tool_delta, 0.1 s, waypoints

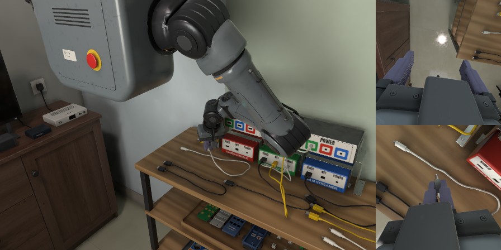R 52 633 1022, -9 92 39, 98 1 21, 10. L -279 345 1256, 0 100 0, 80 0 -60, 94. Base. Camera 704, -2 46 89, 100 5 0

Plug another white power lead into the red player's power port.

R482528492489500523490 L500501500 B501500500
